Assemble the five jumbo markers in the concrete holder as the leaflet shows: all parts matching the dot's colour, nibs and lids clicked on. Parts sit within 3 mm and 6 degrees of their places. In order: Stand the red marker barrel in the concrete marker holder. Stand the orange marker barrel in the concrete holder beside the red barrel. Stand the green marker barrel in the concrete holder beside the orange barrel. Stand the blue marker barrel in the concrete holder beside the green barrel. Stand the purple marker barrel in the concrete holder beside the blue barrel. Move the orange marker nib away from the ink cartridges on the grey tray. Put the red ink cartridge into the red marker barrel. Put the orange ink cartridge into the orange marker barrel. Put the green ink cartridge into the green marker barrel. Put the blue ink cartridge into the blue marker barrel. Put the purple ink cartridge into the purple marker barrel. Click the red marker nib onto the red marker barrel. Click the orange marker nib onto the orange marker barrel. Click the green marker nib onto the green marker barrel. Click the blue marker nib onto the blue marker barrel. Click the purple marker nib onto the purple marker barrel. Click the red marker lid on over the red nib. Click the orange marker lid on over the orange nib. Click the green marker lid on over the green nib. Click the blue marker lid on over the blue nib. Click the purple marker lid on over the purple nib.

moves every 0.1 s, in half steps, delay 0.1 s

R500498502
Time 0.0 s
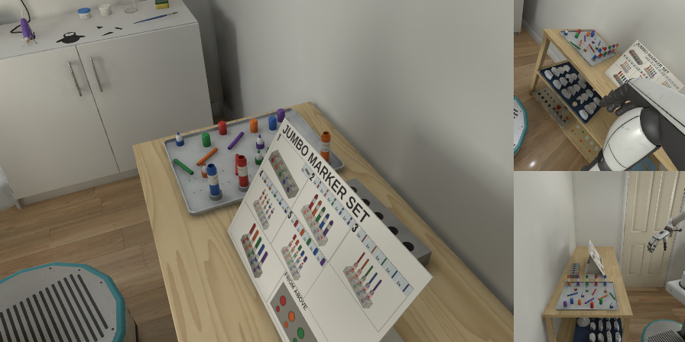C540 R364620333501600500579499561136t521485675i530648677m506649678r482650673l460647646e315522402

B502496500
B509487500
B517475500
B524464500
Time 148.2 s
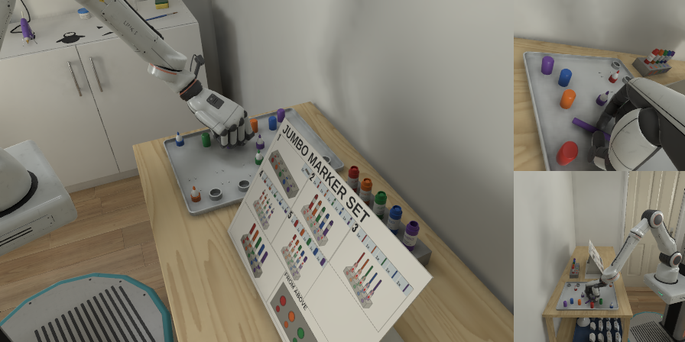C540 R473677497507599512589499454000t525553654i526579656m509563592r486560582l469558574e389534456

R500486498
hold
hold
hold
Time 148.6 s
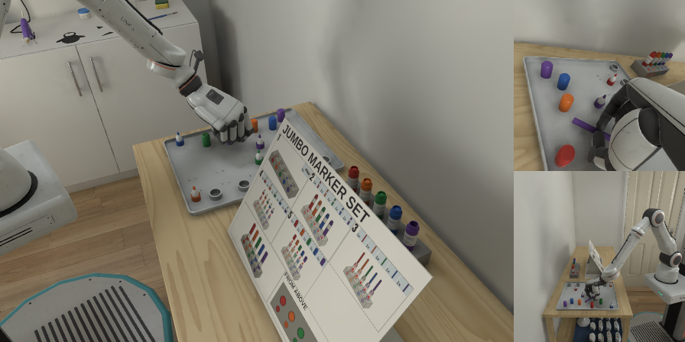C540 R474674497507599512589500454000t525553654i526579656m509563592r486560582l469558574e388533455

R505482492498500502500i500496499m500500501r500500501l500500501
R513462485494498504500m500500503r500499502l501499502
R533450464488496505500i501496498r500499503l501499503
R550448445481494509500t500505498i501495498m500500503
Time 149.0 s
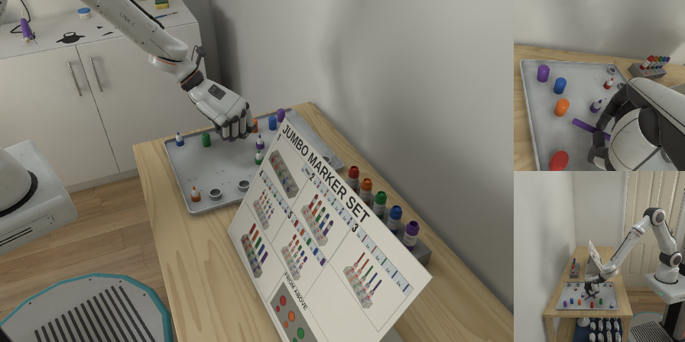C540 R476669495505599509589500455000t525553655i526578657m509563594r486560583l469558575e387532453

R563450432477492510500m500500501
R567452429475490510500t501506497i501494497r500500499
R567456427471490512500t501507497i501493497m500500499l500500499
R567458427467490512500
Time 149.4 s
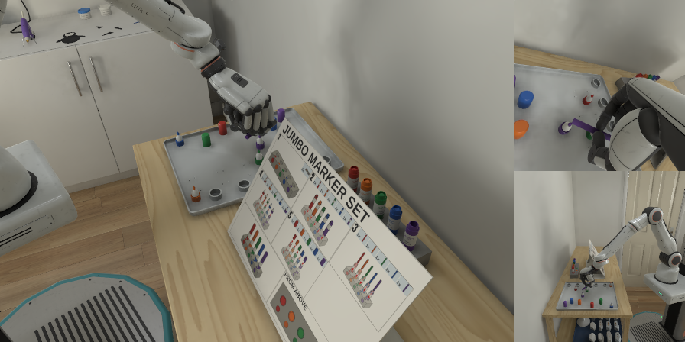C540 R489659479497600492592500461000t524553655i526578657m509563595r486559585l470557577e390531448

R567462427465488510500t501508496i501492496m500500498r500501498l500501498
R565464429465488510500t501509496m500501497r499501497l500501498
R563468430465488510500i502491495m500501497l500501498
R565470431463488507500t501510496m500501497r500501497l500501498
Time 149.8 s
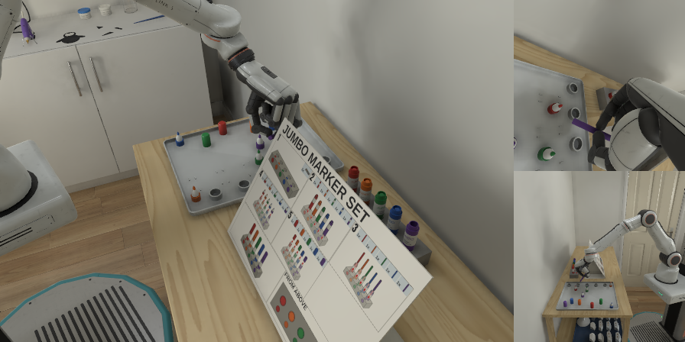C540 R503651462489594468595500469000t524553655i526578657m509563592r486560582l469558575e397535447

R563472430462488505500
R563474430462488505500
R561476432462488505500
R561478432462488505500
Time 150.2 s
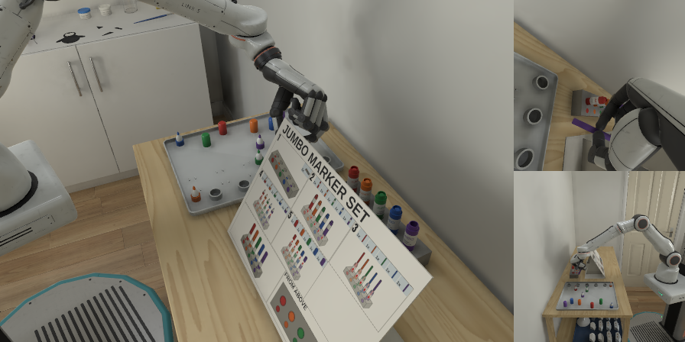C540 R517644446487581443597499477000t525554655i526578657m509564590r486561580l469559573e406543447

R561480432462488503500
R563480428462486503500
R563482428462486503500
R563482426462486501500
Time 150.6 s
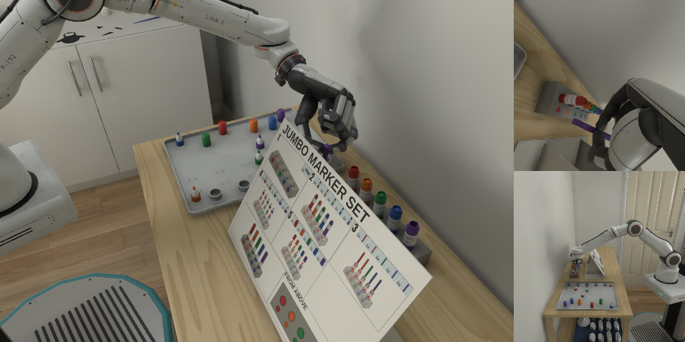C540 R531639429489562422599499486000t525554655i526578657m509564590r486561580l469559573e415552446

R566486425462486499500
R568486423462486499500
R568490421464488499500
R568492419466488498500
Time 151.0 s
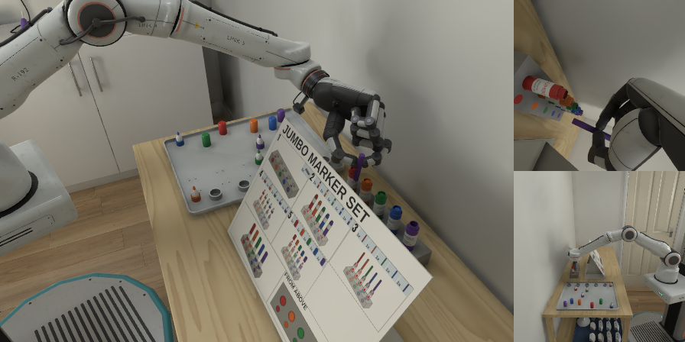C540 R546635411495539408600499494000t525554655i526578657m509564590r486561580l469559573e423562443

R568496419468486498500
R568498421470486498500
R559504432476490496500
R546508447482492497500
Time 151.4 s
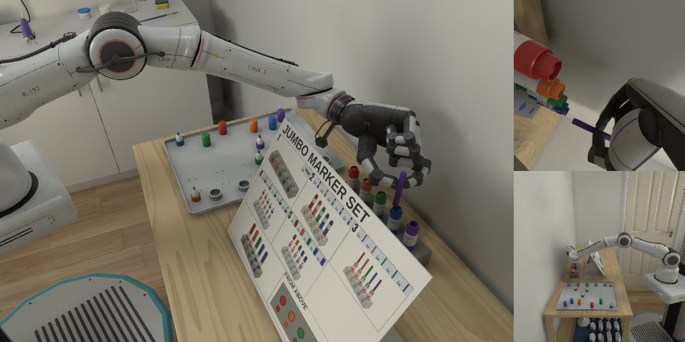C540 R560633393501519402600498501000t525554655i526578657m509564590r486561580l469559573e431576437

R526512470490492497500
R511514491
R502508502498496498500
hold
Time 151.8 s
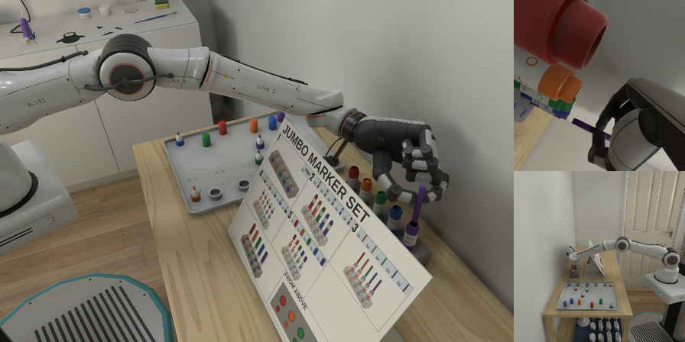C540 R566636387504513401600497503000t525554655i526578657m509564590r486561580l469559573e434586434

hold
hold
hold
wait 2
R496496504
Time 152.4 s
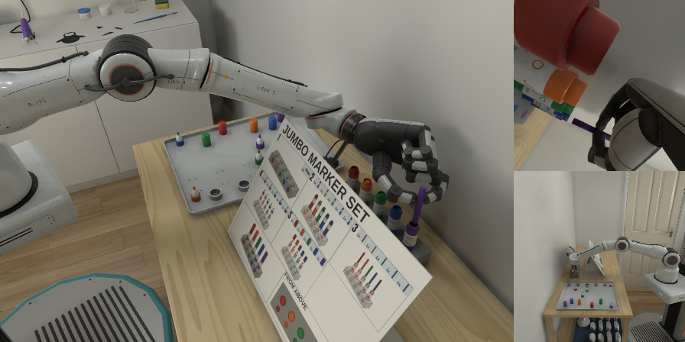C540 R566636387504513401600497504000t525554655i526578657m509564590r486561580l469559573e434586434

hold
hold
hold
R498500500502500498500
R498500500504500498500
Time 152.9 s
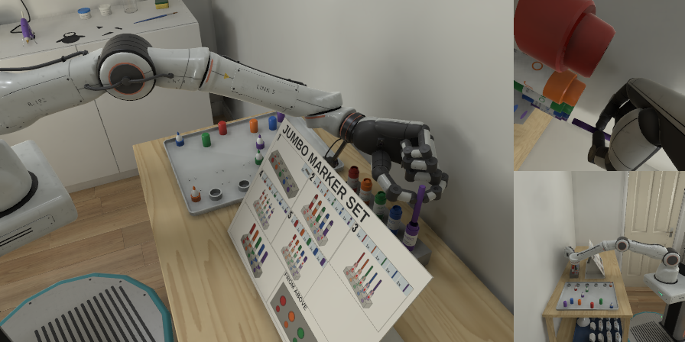C540 R566636388505513401600497504000t525554655i526578657m509564590r486561580l469559573e434586434

R498500500506500498500
R498498502506500496500
hold
hold
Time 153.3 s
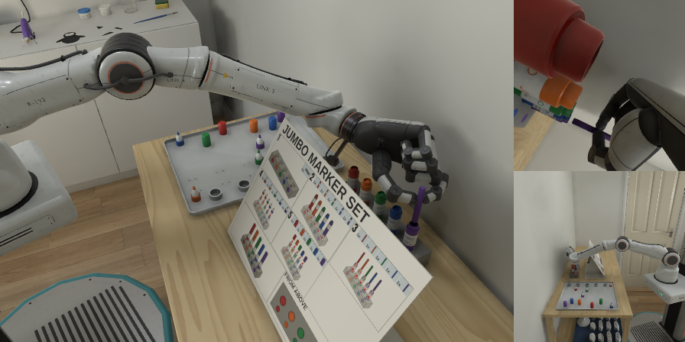C540 R566636388505516401600495504000t525554655i526578657m509564590r486561580l469559573e434585434

hold
R496502500
R496508498
R496510498
R496508500
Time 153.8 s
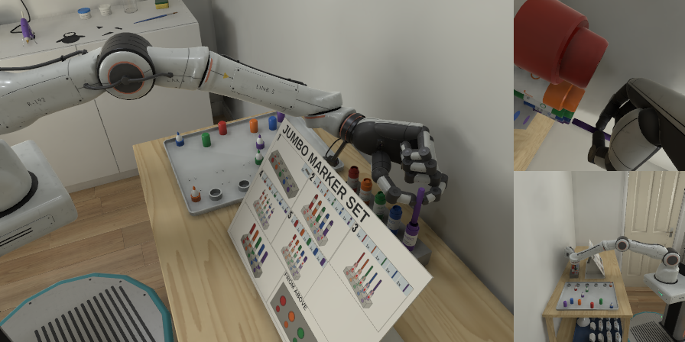C540 R566638388505517402600495504000t525554655i526578657m509564590r486561580l469559573e434585434

hold
hold
hold
R498516500t502515492i503485491r499500500l501500500
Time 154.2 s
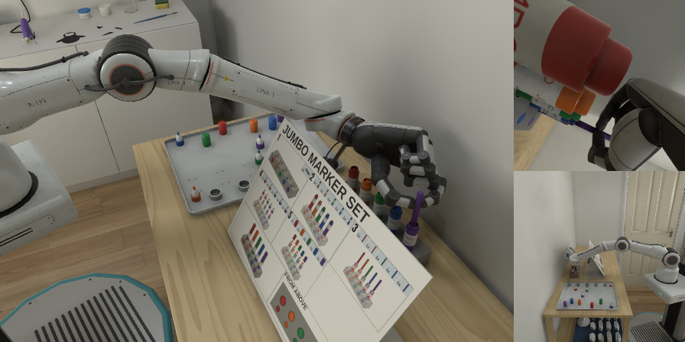C540 R566639388505517402600495504000t525554655i526578657m509564590r486561580l469559573e434586434

R498534500t503522488i504478486
R498540500t503523487i504477485
R498530502t502518491i501482489
R496514502t501506497i501494497
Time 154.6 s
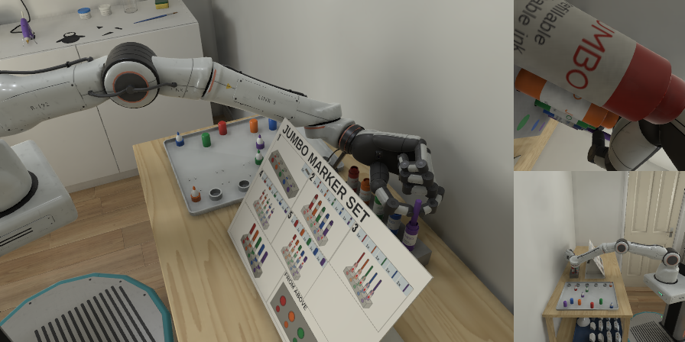C540 R566645388505517402600495504000t525554655i527578657m509564590r485561580l469559573e435590434

Rt501499500i501501500l500500501
Rt500498500l500500501
Rt500498500i500502500l501500500
R498498500t500497500i500503500l500500499
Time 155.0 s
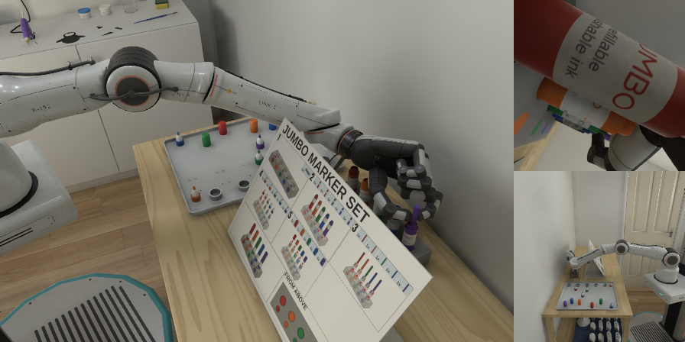C540 R566647388505517402600495504000t526553655i528579658m509564590r485561580l468559573e435592434

Rt500495500i499507500m500499502r500499502l501499501
Rt499493499i498508499m500499508r501497505l500500504
Rt499495499i497506499m500499508r501496506l501497507
Rt499498500m499500509r500498508l501499504
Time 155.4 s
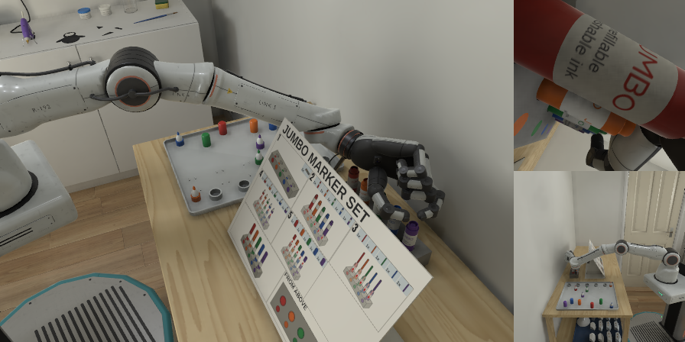C540 R566647388505517402600495504005t525548655i527585657m509563593r486559583l468559575e435592434

Rm499499508l502497505
Rm500500503r500501505l501498504
Rm500500503r500500503l501498504
Rm500500502r500500503l500500503
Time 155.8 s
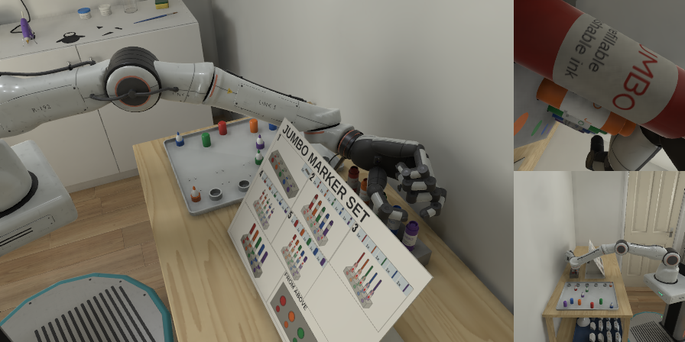C540 R566647388505517402600495504009t524545655i525589657m509562603r486557591l470555582e435592434

hold
hold
R493480508502500500500m500500501
R486466521508500501500
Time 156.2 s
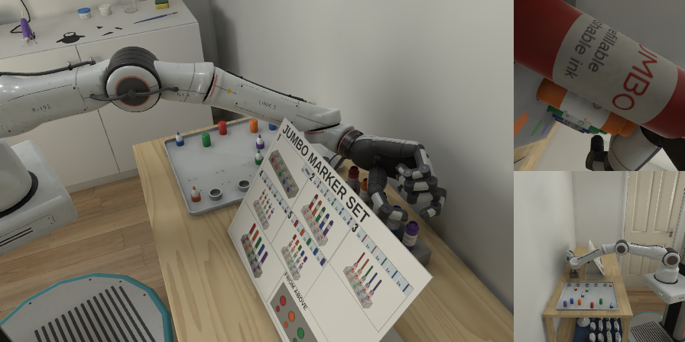C540 R566647388505517402600495504008t524545655i525589657m509562605r486557594l469555585e435592434

R470468548518502501500
R457484571528502502500
R454492579534504502500
R454494575538506503500
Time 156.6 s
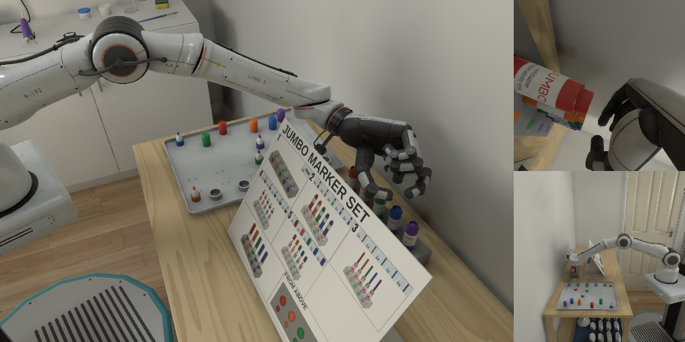C540 R559643400505531405600495503008t524545655i525589657m509561605r486557594l469555585e432578437

R457496571540506503500
R459496565540504503500
R459498565540504503500
R459498563540506503500
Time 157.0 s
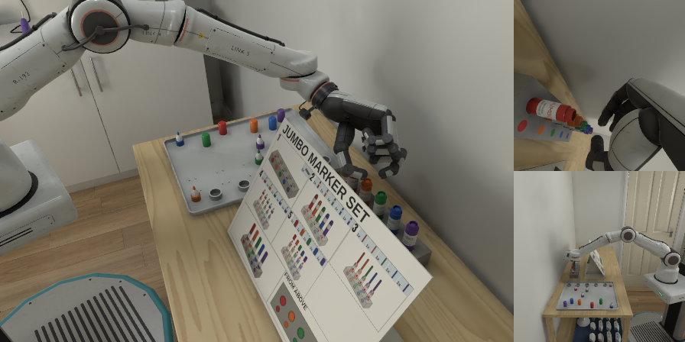C540 R550644416502556418600496500008t524545655i525589657m509561605r486557594l469555585e425565441

R461498561540506503500
R461498561542506501500
R459500565542506501500
R457500567540504501500
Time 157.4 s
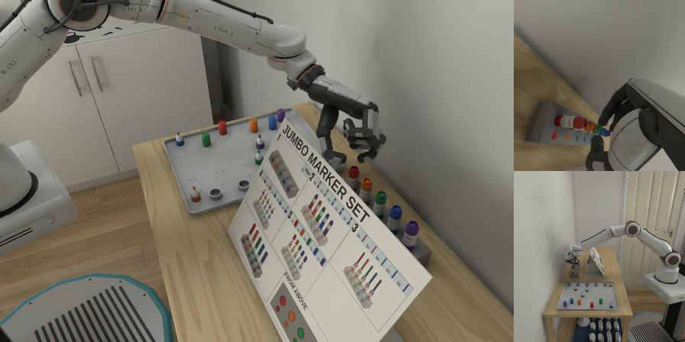C540 R542646430499577437600498496008t524545655i525589657m509561605r486557594l469555585e419554441

R455500573540504501500
R455500571536504501500
R461500563530504500500
R468500548522504502500
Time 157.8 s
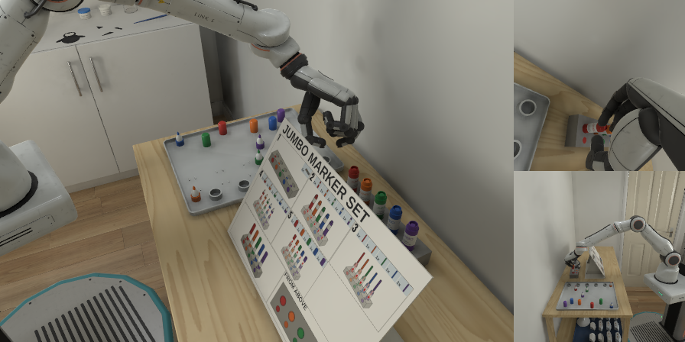C540 R533647447498591459600499493008t524545655i525589657m509561605r486557594l469555585e412545441

R482498525
R493500510
R500498502502500500500
hold
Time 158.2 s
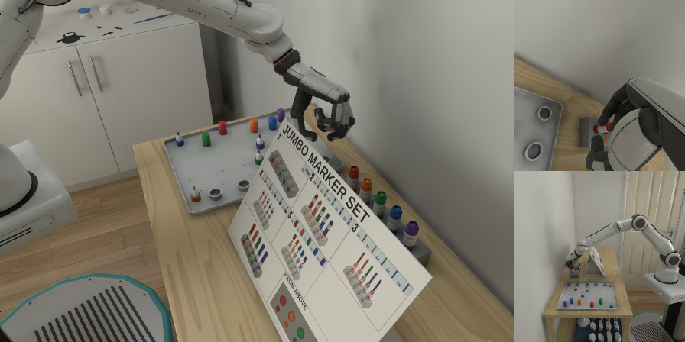C540 R530647452497594465600500492008t524545655i525589657m509561605r486557594l469555585e409543441

R498498498
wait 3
R498498498
hold
hold
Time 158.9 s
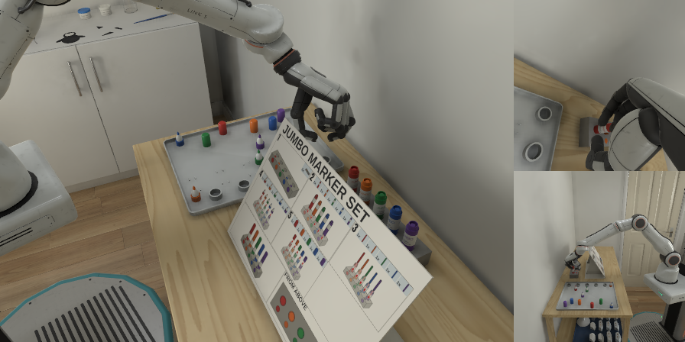C540 R530647452497594466600500492008t524545655i525589657m509561605r486557594l469555585e409543441

hold
Rt500499502i499502503
Rt500489511i497514514
Rt500473521i496536521
Rt499455519i496549515
Rt500452508i500540504
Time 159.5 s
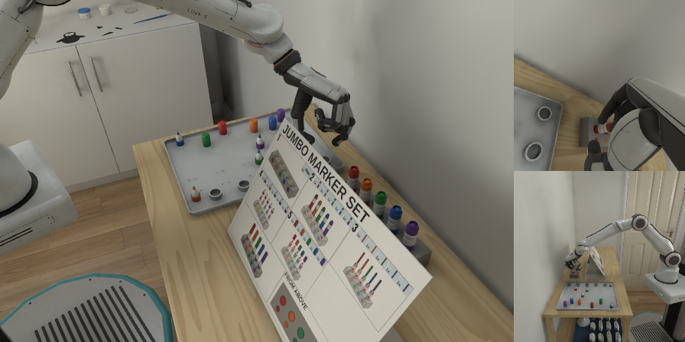C540 R530647452497594466600500492030t524533668i522606673m509562605r486557594l469555585e409543441

Rt497468499
Ri501508498
Rt498495499
hold
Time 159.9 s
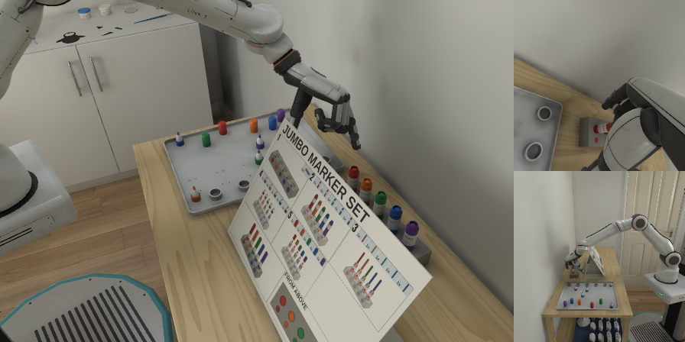C540 R530647452497594466600500492096t522486675i521647677m509562605r486557594l469555585e409543441

hold
hold
R498500502t500504501i500497501
R493500508502500500500t500511502i500487502
R489502513504500500500t500515501i500482502
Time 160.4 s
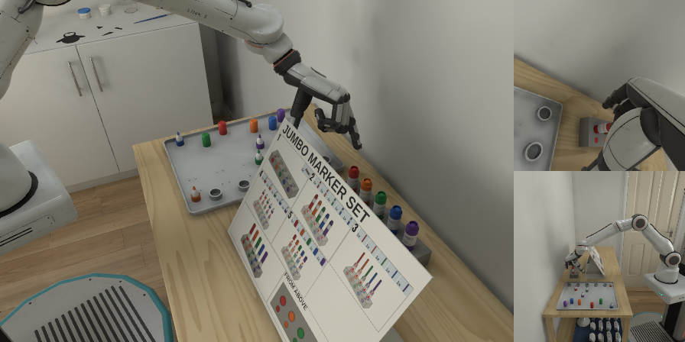C540 R530647452497594466600500492098t521485675i521648676m509562605r486557594l469555585e409543441

R489502515506502498500t500513500
R489504517506502498500t500510500i500489500
R487504517506500500500t500511500i500489500
R487506517508500501500t500513500i500489500
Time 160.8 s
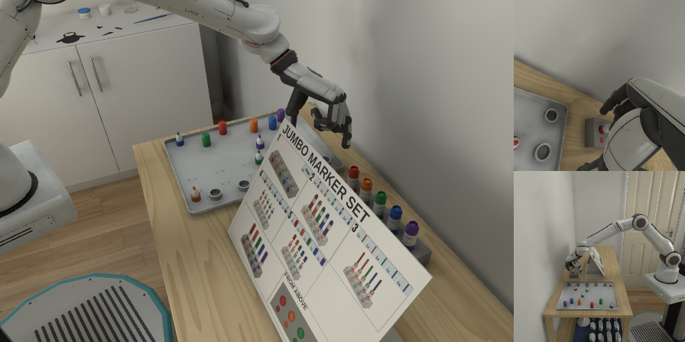C540 R528648456498595469600500491072t521502677i521629678m509562605r486557594l469555585e408542441

R486510521510502499500t500511500i500489500
R482514525512502499500t500510500i500489500
R482514525512502499500t500510500i500489500
R482512525512502499500t500510500i500488500
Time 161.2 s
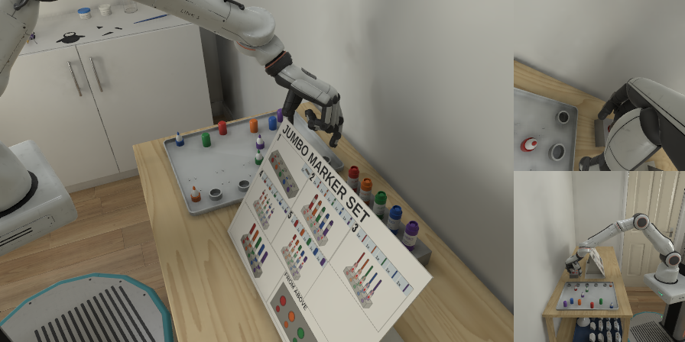C540 R525651461498597476600500490050t522516677i521613678m509562605r486557594l469555585e407541442

R482514527512502499500t500509500i500487500
R482514525512502499500t500510500i500493500
R482514525512502499500t500510500i500493500
R482514525514502499500t500502499i500495499
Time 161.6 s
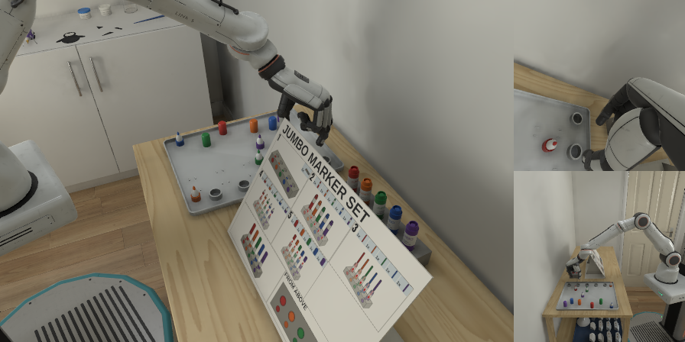C540 R522655467498599484599500489031t521528677i522599678m509561605r486557594l469555585e405540442

R482514525512502499500t501513497i502482496m500500497r500501497l501500498
R484512523512502499500t500503500i500499500m500501500r500501500l501500500
R484510521510500499500m500500501r500500501
R487506519508500499500t499501500i499502500m500500501r500500501
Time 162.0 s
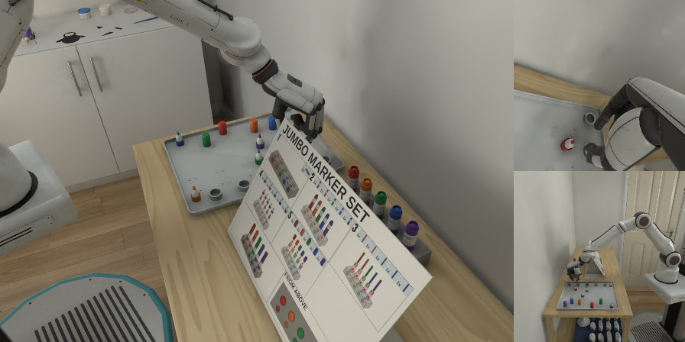C540 R519658473499600493599500487014t522539675i523588676m509562604r486558592l470555583e404539443

R489504515t499500500i499503500m500500501r500500501
R491502513504502500500i499502500
R489502513506500500500t500498501
R489502513
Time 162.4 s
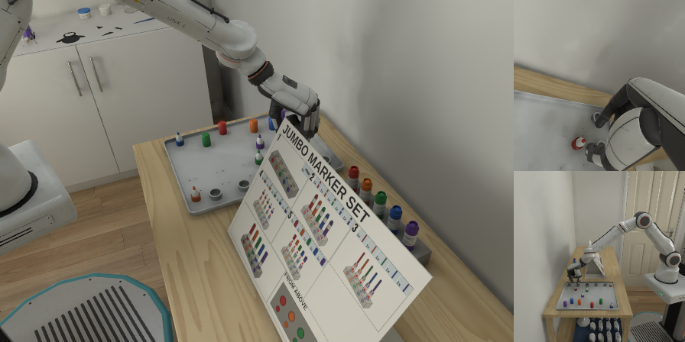C540 R516659477500600498599500487019t521538676i522594678m509562606r486557594l470555585e404539444

R493500508502500498500
hold
hold
R496520498
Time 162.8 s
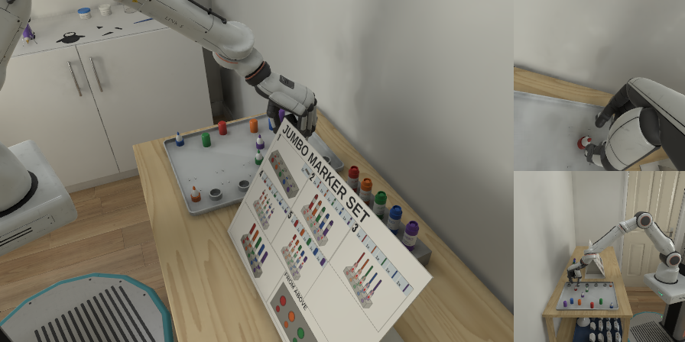C540 R515660479500600500599500487020t521537677i522595678m509562606r486557594l470555585e403538444

R496542496
R496550496
R498536498
R498518500
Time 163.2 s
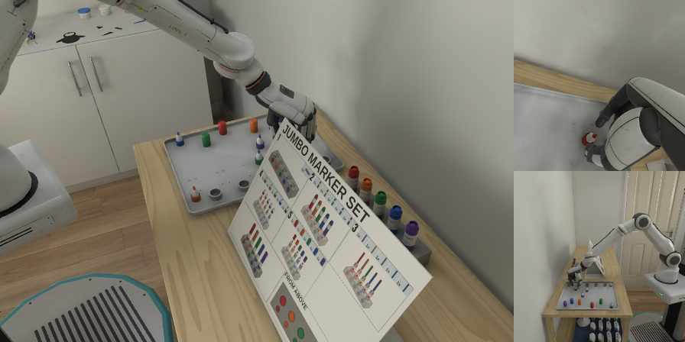C540 R515667479500600500599500487020t521537677i522595678m509562606r486557594l470555585e406541445

R498504500
R498498500
Rt500504500i500498500
Rt500506500i500496500
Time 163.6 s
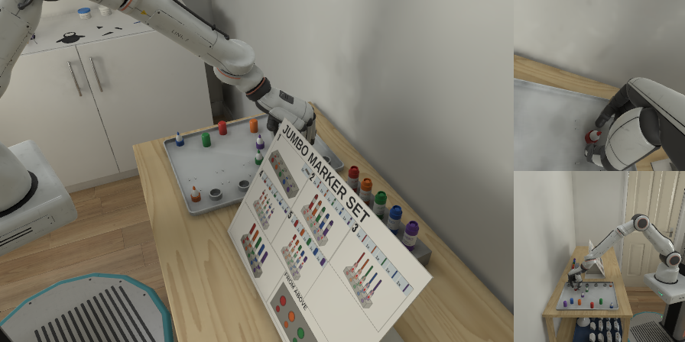C540 R515670479500600500599500487020t521537677i522595678m509562606r486557594l470555585e407542445

Rt500506500
Rt500505500i500496500
Rt500504500i500496500
Rt500504500i500496500
